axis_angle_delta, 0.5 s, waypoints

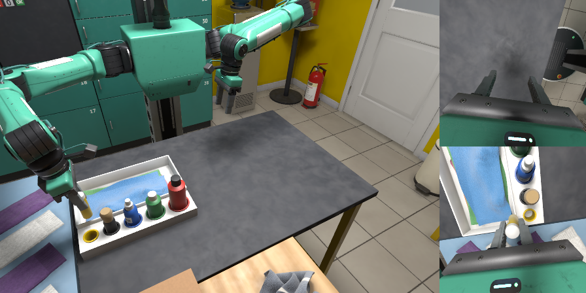R 680 -443 126, -1 18 -98, 100 0 -1, 24. L 491 68 183, 1 -17 -98, -100 0 -1, 66. Base. Camera 1254 -341 667, -70 36 -61, 45 89 1

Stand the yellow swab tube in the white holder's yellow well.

right position: 4.3 -0.5 -1.7; rotation: -0.59 -0.81 -0.07 0.5; gripper: 2.2
left position: 0.0 0.0 0.0
base: 0.0 0.0 0.0
